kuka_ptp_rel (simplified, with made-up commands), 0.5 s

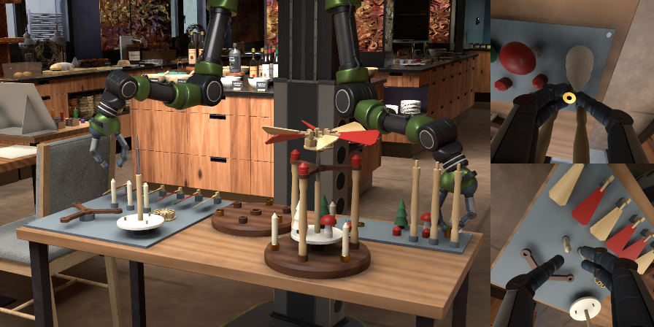R joints 4 11 92 -17 -76 -148, 564 -277 137, -11 8 -99, -80 59 14, 24, tips 0 -21 145, 12 20 146, -12 20 146. L joints 65 7 80 -15 -54 -137, 293 660 37, 19 -6 -98, -15 99 -9, 8, tips 0 12 143, 12 -14 146, -12 -12 145. Torso joints 751. Base. Camera 1865 1200 539, -78 -59 -21, -60 80 -1

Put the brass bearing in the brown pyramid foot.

R: GRIP(25.0)
L: PTP_REL {A1 -4.18, A2 -10.93, A3 23.56, A4 3.82, A5 -14.64, A6 -5.57}
L: GRIP(0.0)
